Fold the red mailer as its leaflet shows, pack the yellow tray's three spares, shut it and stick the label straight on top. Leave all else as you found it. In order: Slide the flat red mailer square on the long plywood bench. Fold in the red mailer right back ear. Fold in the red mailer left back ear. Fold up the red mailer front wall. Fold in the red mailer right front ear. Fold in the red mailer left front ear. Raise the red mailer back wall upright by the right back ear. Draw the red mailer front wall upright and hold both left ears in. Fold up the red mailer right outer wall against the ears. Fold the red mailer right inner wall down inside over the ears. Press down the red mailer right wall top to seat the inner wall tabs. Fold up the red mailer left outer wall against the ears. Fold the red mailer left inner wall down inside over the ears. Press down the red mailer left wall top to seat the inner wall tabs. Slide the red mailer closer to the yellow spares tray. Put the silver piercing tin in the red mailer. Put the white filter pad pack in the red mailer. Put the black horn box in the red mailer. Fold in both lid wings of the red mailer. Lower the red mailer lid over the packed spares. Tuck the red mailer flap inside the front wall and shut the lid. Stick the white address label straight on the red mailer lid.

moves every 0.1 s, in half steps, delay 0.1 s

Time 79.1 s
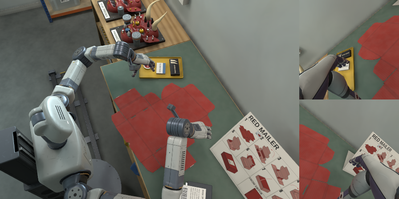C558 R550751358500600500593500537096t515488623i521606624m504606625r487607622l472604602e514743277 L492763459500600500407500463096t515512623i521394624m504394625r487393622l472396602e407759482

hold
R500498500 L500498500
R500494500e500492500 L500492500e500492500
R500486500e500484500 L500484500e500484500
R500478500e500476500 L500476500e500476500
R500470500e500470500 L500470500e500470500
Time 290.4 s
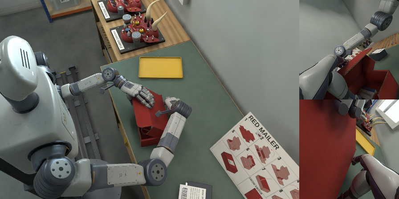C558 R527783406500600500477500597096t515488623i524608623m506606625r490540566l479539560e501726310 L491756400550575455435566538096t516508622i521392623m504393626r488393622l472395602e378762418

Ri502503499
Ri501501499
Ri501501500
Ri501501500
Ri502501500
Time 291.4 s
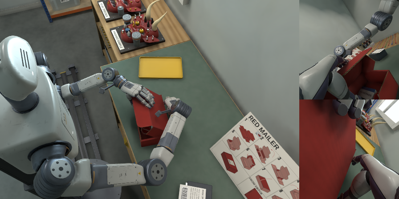C558 R526783407500600500477500597096t515488623i524607624m506606625r490540566l479539560e501726311 L491756400549575455435566538096t516508622i521392623m504393626r488393622l472395602e378762418

Li501497498
Li501497498
Li501497498
hold
Ri502499500
Ri501498501
Ri501496501
Ri501495501
R500500500i501495501 L498502499
R502500501i501494502 L491506496
R506500502i501493502 L481510494
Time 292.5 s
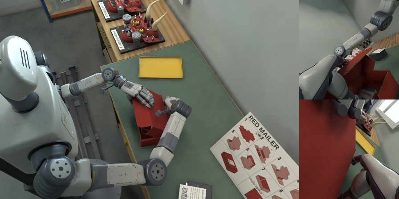C558 R526783407500600500477500597096t515488623i523600625m506606625r490540566l479539560e501726311 L491756400549575455435566538096t516508622i521392623m504393626r488393622l472395602e377761418

R508500501i501494502 L470510494
R508500501i500502500 L464506494
R507500499500502500500i500509498 L459504494t500503501
R503498497500504500500i499510497 L459500494499504502500t500504501
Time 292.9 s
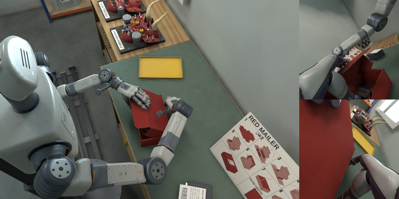C558 R528783407500600500477500597096t515488623i524597627m506606625r490540566l479539560e501725312 L484758399549575455435566538096t515508622i522393623m504393626r488393622l472395602e369760416

R499500491500508500500 L462492493499514504500i499500500
R496500490500510500500 L471486493496524505500t500501500i500501501
R493502491500510500500i500502500 L481480493495530507500i500501500
R493500495500508500500 L488478493494534509500
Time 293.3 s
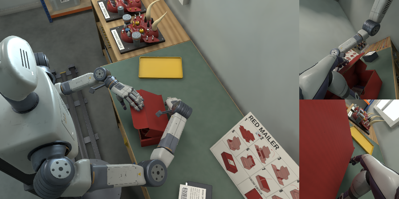C558 R527783405500600500482500598096t515488623i523605624m506606625r490540566l479539560e501726308 L477756397542575449438565544096t515512623i521394624m504393626r488393622l472395602e368758422

R493502495 L490476494494536510500
R493500497 L491476494494536509500
L492476493494536509500e555494539
L492476493494536509500e556494531
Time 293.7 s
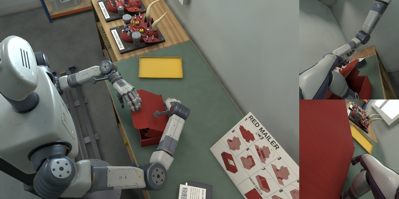C558 R526783405500600500485500599096t515488623i524606624m506606625r490540566l479539560e501727307 L474751395523575438447563556096t515512623i521394624m504393626r488393622l472395602e378757432

L490476492494536509500
L492478493494532509500
L496488494496518505500
L498496499499506502500
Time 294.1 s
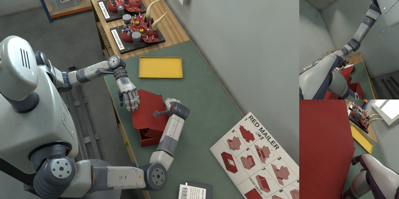C558 R526783405500600500485500599096t515488623i523606624m506606625r490540566l479539560e501727307 L472746393503573432457563565096t515512623i521394624m504393626r488393622l472395602e388755437

hold
L500500500
hold
hold
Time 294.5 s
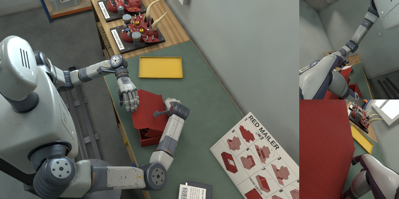C558 R526783405500600500485500599096t515488623i523606624m506606625r490540566l479539560e501727307 L472746393502573432458563566096t515512623i521394624m504393626r488393622l472395602e388755437

hold
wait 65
L511498504499492513500
L521498506498484525500
L527498509500478532500
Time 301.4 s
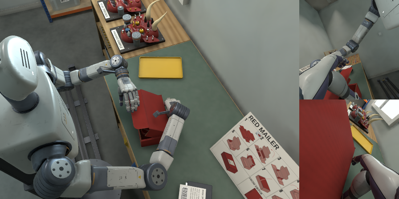C558 R526783405500600500485500599096t515488623i523606624m506606625r490540566l479539560e501727307 L473746394501573431452560564096t515512623i521394624m504393626r488393622l472395602e389755438

L527498509500478532500
L526496510500478532500
L527498509498478532500
L527500509499478530500e515496506
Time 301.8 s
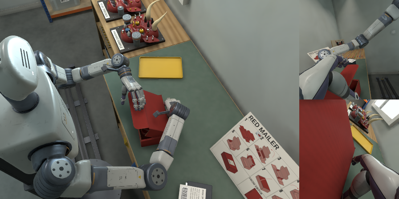C558 R526783405500600500485500599096t515488623i523606624m506606625r490540566l479539560e501727307 L478745395494572431430546554096t515512623i521394624m504393626r488393622l472395602e391753441

L524502510500480528500e513496505
L520506508502482522500e509496506
L516508509503484514500e503498503
L512512507504486510500
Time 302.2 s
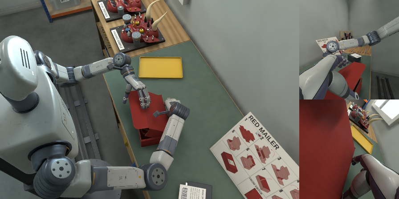C558 R526783405500600500485500599096t515488623i523606624m506606625r490540566l479539560e501727307 L483746397491571430416532544096t515512623i521394624m504393626r488393622l472395602e393753442

L510514506504486510500
L507520505505486509500e494510483
L502526505504486506500e503540422
L499532504504486506500e505546403
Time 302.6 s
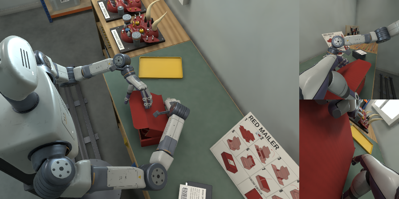C558 R526783405500600500485500599096t515488623i523606624m506606625r490540566l479539560e501727307 L485750399493572431410525536096t516512623i521394624m504393626r488393622l472395602e393756436

L497534503506486507500e501534416
L497532503507492499500e490518451
L496532499507500488500
L499532497509506478500
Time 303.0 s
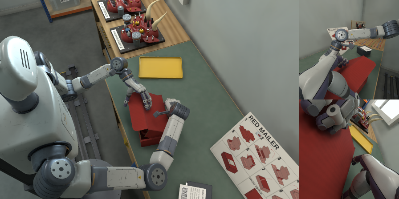C558 R526783404500600500485500599096t515488623i523606624m506606625r490540566l479539560e501727307 L484756399498575434407524530096t516513623i521394624m504393626r488393622l472395602e391761424

L500530496511510472500t498499500
Ri501500500 L504524495512512466500t497498501
L506522496512512464500
L510516497512514464500t496496501
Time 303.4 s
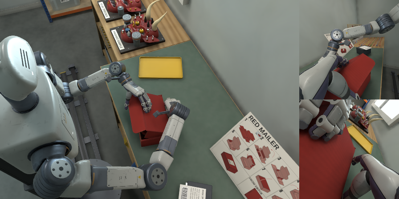C558 R526783405500600500485500599096t515488623i523606624m506606625r490540566l479539560e501727307 L485762399509579439416539538096t517515622i521394624m504393625r488393622l472395602e387762421

Ri502500500 L512512498513514468500
L512506498508510480500t495495501
Lt494495501
Li500502501
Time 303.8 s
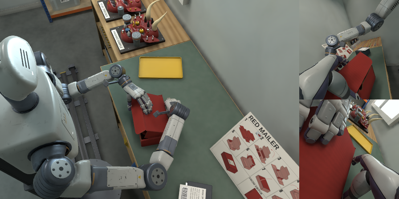C558 R526783405500600500485500599096t515488623i523605624m506606625r490540566l479539560e501727307 L487764398520580444427550546096t517513623i521393623m504393626r488393622l472395602e386762421

Ri503500500 Lt494495501
Lt494495501
Lt494495501i500503501
Ri503501499 Lt494495501
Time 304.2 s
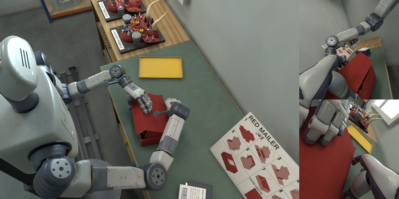C558 R526783405500600500485500599096t515488623i523605624m506606625r490540566l479539560e501727307 L487764398520580444427551546096t516513623i521393624m504393626r488393622l472395602e386762420

Li500504501
Ri503501499 Lt494495501i500505502
Ri502500500 Lt494494501i500506502
Ri502499500 Li500508502
Ri502497501 Lt495493501
Ri502496501 Li500508502
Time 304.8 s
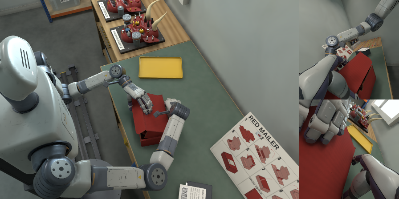C558 R526783404500600500486500599096t515488623i524603624m506606625r490540566l479539560e501727307 L487764398520580444427551546096t515513623i521394624m504393626r488393622l472395602e386762420

Ri502496502 L502500501i500509503
Ri502495502 Lt496493502i499511503
Ri502494502 Lt496493502i499512503
Lt496493501i499513503
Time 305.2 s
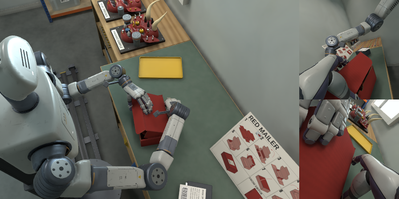C558 R526783405500600500486500599096t515488623i523600626m506606625r490540566l479539560e501727307 L487764398520580443427551546096t515513623i521395624m504393626r488393622l472395602e386762420

Lt496493501
L504502500503504497500i499513503
L512506498506510490500t496495501
Ri502498500 L517508496509516484500
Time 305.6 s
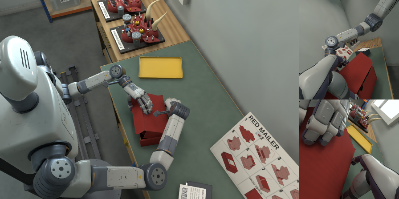C558 R526783405500600500486500599096t515488623i523597627m506606625r490540566l479539560e501727307 L487764398522580444430553549096t516513622i521397625m504393626r488393622l472395602e387762420

L520508493514520482500
Ri502500500 L521508491517522483500t493494501
Ri502500500 L521506491519524484500
L515506489522522489500
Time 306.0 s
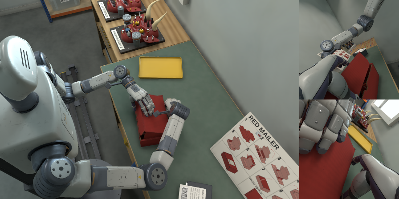C558 R526783405500600500486500599096t515488623i523597626m506606625r490540566l479539560e501727307 L491766397525582448445556562096t515513622i520405627m504393626r488393622l472395602e392761423

Ri502500500 L507506488526518493500t494494500i501504501
Ri501500500 L500504489526512495500i501502500e515496510
L499502493516508498500i502501500
Lt493497500i502500500
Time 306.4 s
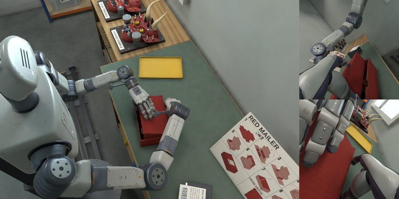C558 R526783405500600500485500599096t515488623i524596626m506606625r490540566l479539560e501727307 L491767396524588458453548574094t514509623i520406627m504393626r488393622l472395602e395760425

Li502500500
Lt494498500i502501501
Lt497498500
Lt498498500i501500500
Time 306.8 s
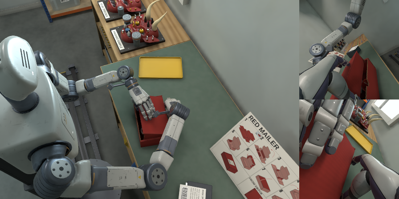C558 R526783405500600500485500599096t515488623i524596626m506606625r490540566l479539560e501727307 L491767395524588459453548574095t514509623i521404627m504393626r488393622l472395602e395760425

Ri500500501 Lt499498500
Li501498499
Ri500501500
Ri500501499
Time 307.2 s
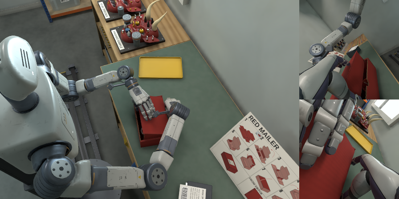C558 R526783405500600500485500599096t515488623i523597627m506606625r490540566l479539560e501727307 L491767395524588459453547574096t516509623i521402626m504393626r488393622l472395602e395760425

Ri500502499 Lt496498500
Ri501504499
Li500501500
hold
Li500502501
Ri501501499
Li499503501
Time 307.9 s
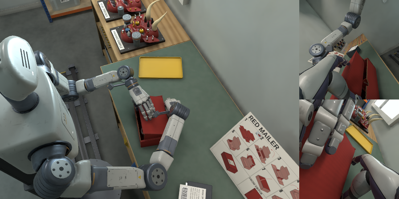C558 R526783405500600500485500599096t515488623i523600626m506606625r490540566l479539560e501727307 L491767395524588459453547574096t516509623i521402626m504393626r488393622l472395602e395760425

Li499502500
Li500501500
Ri501500500
hold
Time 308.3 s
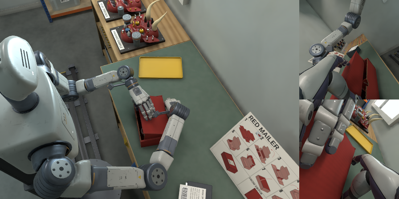C558 R526783405500600500485500599096t515488623i523599626m506606625r490540566l479539560e501727307 L491767395524588459453547574096t516509623i521402626m504393626r488393622l472395602e395760425

Ri501498501
Ri501498501 Li500501500
Ri501497501
hold
hold
hold
Li500502501
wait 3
Li501501500
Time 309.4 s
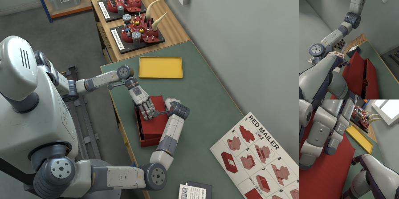C558 R526783405500600500485500599096t515488623i523597626m506606625r490540566l479539560e501727307 L492767395524588459453547574096t516509623i521402626m504393626r488393622l472395602e395760425

Li501500500
Ri502499500 Li501499500
hold
Ri502498500 Li500499499
Ri501498501 Li500499499
Ri501497501 Li500498499
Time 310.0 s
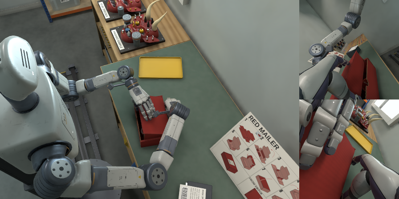C558 R526783405500600500485500599096t515488623i523596626m506606625r490540566l479539560e501727307 L491767395524588459453547574096t516509623i521401626m504393626r488393622l472395602e395760425

Ri501498501 Li500496499
Ri501500500 Li500495499
Li500496499
Ri501501499
Ri501502499 Li500499500
Ri501502500
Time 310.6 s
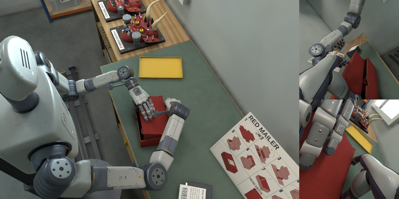C558 R526783405500600500485500599096t515488623i523596626m506606625r490540566l479539560e501727307 L491767395523588459453547575096t516509623i521394624m504393626r488393622l472395602e395760425

Ri501502500
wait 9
Ri501501500
hold
hold
hold
hold
hold
Ri501501499
hold
hold
hold
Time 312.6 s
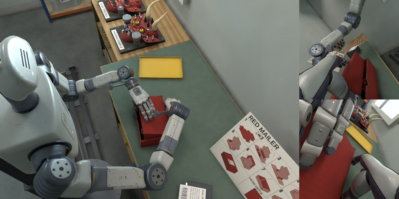C558 R526783405500600500485500599096t515488623i523599626m506606625r490540566l479539560e501727307 L491767395523588459453547575096t516509623i521394624m504393626r488393622l472395602e395760425

Ri501500500
hold
Ri501498501
hold
Ri501497501
Ri501497501
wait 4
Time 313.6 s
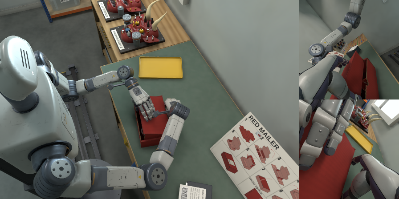C558 R526783405500600500485500599096t515488623i523599626m506606625r490540566l479539560e501727307 L491767395523588459453547575096t516508623i521394624m504393626r488393622l472395602e395760425

Ri501499500
Ri501500500
hold
hold
Ri501500500
Ri501500500
Ri501501500
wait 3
Ri501500499
Ri501501499
hold
Ri501500500
Ri501498501
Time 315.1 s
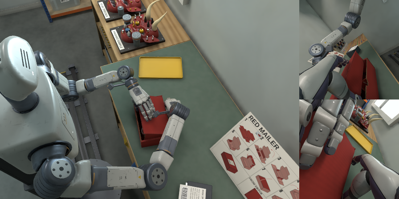C558 R526783405500600500485500599096t515488623i523598626m506606625r490540566l479539560e501727307 L491767395523588459453547575096t516508623i521394624m504393626r488393622l472395602e395760425

Ri501497501
Ri501498501
R503484499i501499500 L497504501506500502500
R508460501 L490510503515498506500
R512440503i502500500 L483514504522496511500
R513438501t500504501i501499501m500497500 L480514503526494515500
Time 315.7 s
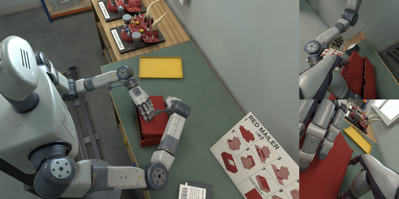C558 R527776405500600500485500599096t515488623i524597626m506606625r490540566l479539560e503724306 L490768396521592467450539577096t516507623i521392623m504393626r488393622l472395602e394760427

R508450475511504500500t500517502i500489500m500488500 L481514499529490518500
R500464442525512502500t500517501i499492499m500488500 L482514497530488521500t500502501i501503501
R494476413534516501500t500513500m500488500 L484516496527488519500t502504501
R491478406539516500500t500511500i500494499m500488500 L488518493524490516500t502504500i500504501
